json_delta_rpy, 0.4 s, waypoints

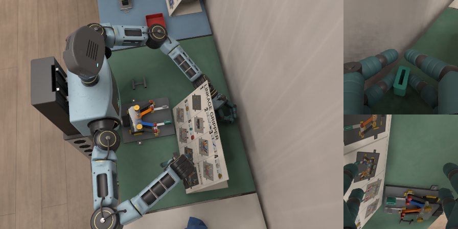R 322 -323 146, -4 26 -96, -99 -17 0, 103, tips 19 -60 131, 19 59 131, -19 60 131, -19 -60 131. L 627 -129 44, 53 -76 -37, -82 -57 0, 6, tips 19 12 130, 19 -11 130, -19 -13 131, -19 17 131. Base. Camera 275 -578 1371, 5 36 -93, 98 -18 -2

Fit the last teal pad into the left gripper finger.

{"right": {"position": {"x": -0.2, "y": 0.5, "z": 0.3}, "grip": 0.93, "thumb": {"thumb_x": 0.0, "thumb_y": 0.1, "thumb_z": 0.0}, "index": {"index_x": 0.0, "index_y": 0.9, "index_z": 0.1}, "middle": {"middle_x": 0.0, "middle_y": 0.9, "middle_z": 0.2}, "ring": {"ring_x": 0.0, "ring_y": 0.1, "ring_z": 0.1}}, "left": {"position": {"x": -88.4, "y": 116.5, "z": 19.0}, "rotation": {"roll": -0.1, "pitch": -0.1, "yaw": 1.9}, "thumb": {"thumb_x": 0.0, "thumb_y": 0.1, "thumb_z": 0.0}, "index": {"index_x": 0.0, "index_y": 0.1, "index_z": -0.1}, "middle": {"middle_x": 0.0, "middle_y": 3.2, "middle_z": -0.9}, "ring": {"ring_x": 0.0, "ring_y": -3.2, "ring_z": -1.2}}, "base": {"forward": 0.1, "left": 0.0, "turn_left": 0.0}}
